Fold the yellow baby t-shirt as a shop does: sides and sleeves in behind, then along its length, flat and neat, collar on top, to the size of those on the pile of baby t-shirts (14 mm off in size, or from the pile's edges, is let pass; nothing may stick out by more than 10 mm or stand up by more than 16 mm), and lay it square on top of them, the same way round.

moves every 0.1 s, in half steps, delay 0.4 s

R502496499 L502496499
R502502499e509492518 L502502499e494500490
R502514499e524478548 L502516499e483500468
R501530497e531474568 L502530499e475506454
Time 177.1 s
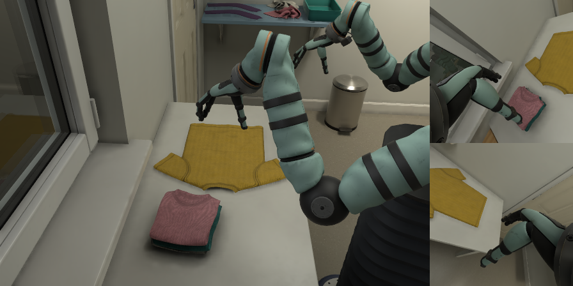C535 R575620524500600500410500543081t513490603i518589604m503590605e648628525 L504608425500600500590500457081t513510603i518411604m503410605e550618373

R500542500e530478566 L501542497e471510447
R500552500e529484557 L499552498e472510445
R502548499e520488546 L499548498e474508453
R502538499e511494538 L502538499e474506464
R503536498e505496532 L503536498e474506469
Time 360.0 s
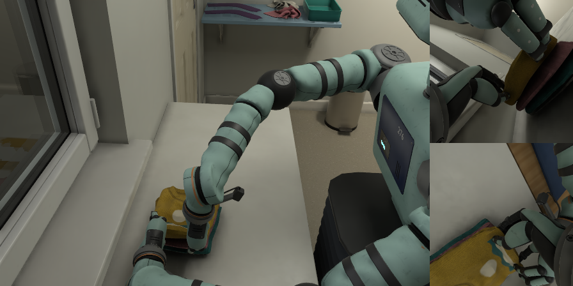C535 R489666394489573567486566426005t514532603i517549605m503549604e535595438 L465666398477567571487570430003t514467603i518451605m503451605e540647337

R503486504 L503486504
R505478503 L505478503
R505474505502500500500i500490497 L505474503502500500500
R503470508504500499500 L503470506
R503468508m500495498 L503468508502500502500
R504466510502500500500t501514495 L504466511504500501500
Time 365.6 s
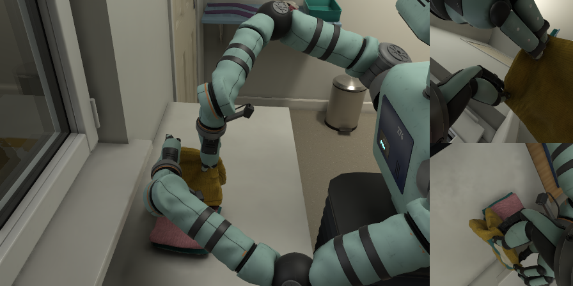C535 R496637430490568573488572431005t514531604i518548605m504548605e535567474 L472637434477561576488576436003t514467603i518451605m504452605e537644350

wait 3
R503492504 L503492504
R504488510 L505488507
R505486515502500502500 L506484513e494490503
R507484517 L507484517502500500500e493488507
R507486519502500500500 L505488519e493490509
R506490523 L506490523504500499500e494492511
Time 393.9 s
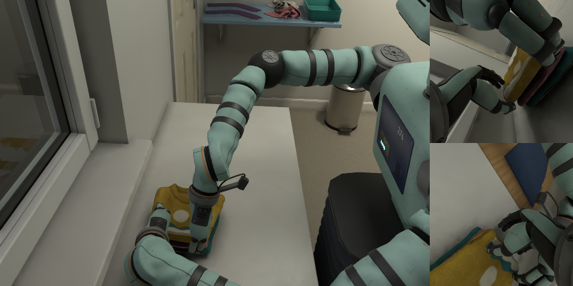C535 R491662392486590541481538410047t512510604i518570605m504569605e531589456 L466662396471583547483544412043t513488604i518433605m504433605e539642327

R504482511490514500500m500502500 L502484512492500503500t500499500i500501500m500501500
R505482515490516500500t500498500i500502500m500502500 L503486518492500503500t500495500i500504500m500502500
R505480517488516500500t500498500i500502500m500502500 L504486522492500503500t500502501i500500501
R505482519488518500500t500498500i500502500m500503500 L502486526492500503500t500498500i500502500
R506484523488522500500t500497500i500502500 L503488528494498503500t500502500i500500501m500502500
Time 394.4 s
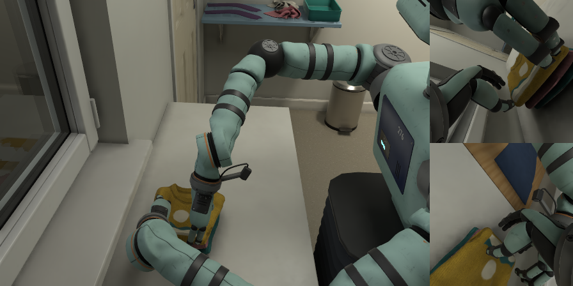C535 R491658393490593536473532409052t512507604i518572605m503571605e530585461 L466658398469585542483539410033t513482604i518437605m504436605e537639326

R506484523486524502500i500502500m500502500 L503488530492498503500t499500500i500501500m500502500
R508486523486524502500t500497500i500503500m500503500 L503488530492500503500t500497500i500502500m500501500
R508486523486524502500e507480527 L503492530494500503500t500492499i500505499m500501500
R506490523486524502500t500497500i500503500m500503500e507484527 L501492530494500503500t500499500i500502500
R506492523487522504500t500497500e507488527 L503492528492500503500t500496499i500504499m500502500
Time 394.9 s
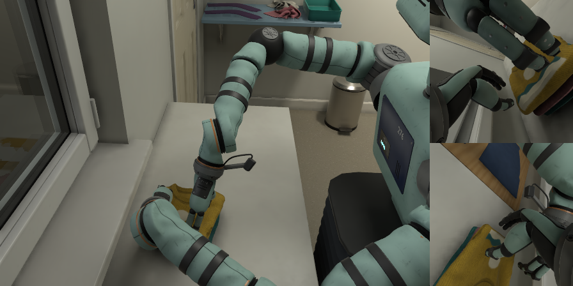C535 R492654398495596526455521413058t512504605i518574605m503575605e531580470 L466656404467587536483532407032t513483604i518438606m504438605e535637329

R508494523489522504500i500502500m500502500 L502496524494500503500t500502500i500499500m500502500
R508494521489522504500t500497500i500503500m500503500 L502496522494500503500i500500501
R508498521489522504500 L502498522494498503500t500500501i500500501m499500500
R508500521489522506500t500498500i500503500m500503500 L502498522496498503500t500494499i500504499m500501500
R510500521489522506500 L500498522496500503500t500501500i500502499m500500501
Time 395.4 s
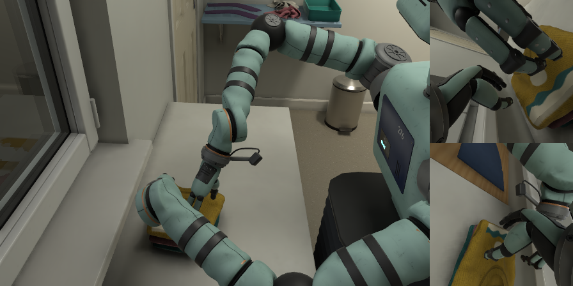C535 R493652404496599514437509423065t512500605i518578605m503578605e533575478 L466654412464588531482526405024t513478604i518443605m504440605e532634334

R510498521491522506500t500498500i500502500m500502500 L499498520494500503500t500496499i500505499m500502500
R510500521491522508500 L501500520495500505500t500502501i500499501
R510500521491522508500t501498500i500502500m500502500 L501500520497500505500t500499500i500499500
R510500521491522508500i500501500 L499500518496498503500t500494499i500502499m500503499
R509500517489522508500t500498500i500502500m500502500 L499500518496498503500t500501500i499500500m500501500
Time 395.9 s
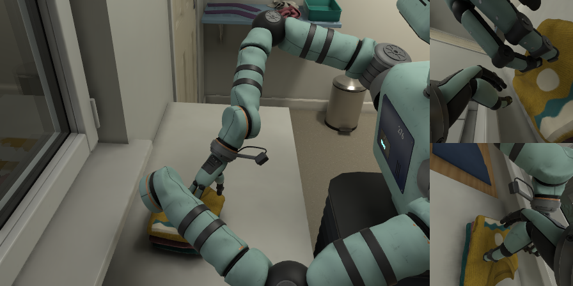C535 R495652409493600505422498438072t512497605i518582605m503582605e535576486 L465655417462589527482521404022t513477604i518445605m504441605e530633338

R509502517491522508500i500501500 L499502518496500503500t500497500i500503500
R507502515493520509500t500498500i500501500m500502500 L498502514496500503500t500502501i500499501m500501501
R506502513493518509500i500501500 L498502513t500499500m500501500
R506502511493518509500t500498500i500502500m500502500 L498502513498500502500t501494498i500503499m500503499
R504504511493518509500m500502500e498516500 L498504511499500504500t500499500i500501500m500501500
